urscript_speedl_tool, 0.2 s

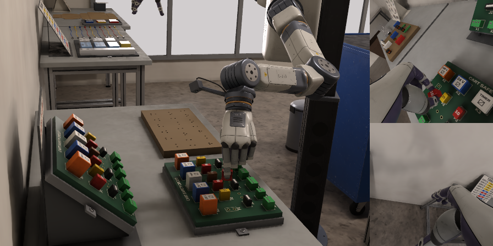R -144 227 1930, 0 100 0, -99 0 17, 96, tips 15 -12 123, 21 106 124, 4 106 125, -13 107 122, -28 104 102. L 113 455 933, -1 100 1, 8 -1 100, 0, tips 15 -36 124, 16 -59 125, 7 -45 63, -10 -43 56, -22 -42 51. Base. Camera 554, 1 35 94, 100 -4 0

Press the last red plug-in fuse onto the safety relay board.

speedl(in_tool([0.000, 0.000, 0.000, 0.00, 0.00, 0.00]), a=5) # right
rq_move(0) # right
set_thumb([0.000, 0.000, 0.000]) # right
set_index([0.000, 0.000, 0.000]) # right
set_middle([0.000, 0.000, 0.000]) # right
set_ring([0.000, 0.000, 0.000]) # right
set_little([0.000, 0.000, 0.000]) # right
speedl(in_tool([-0.022, -0.110, 0.051, -0.01, 0.01, -0.86]), a=5) # left
rq_move(255) # left
set_thumb([0.000, 0.000, 0.000]) # left
set_index([0.000, 0.000, 0.000]) # left
set_middle([0.000, 0.000, 0.000]) # left
set_ring([0.000, 0.000, 0.000]) # left
set_little([0.000, 0.000, 0.000]) # left
set_base([0.000, 0.000, 0.00])
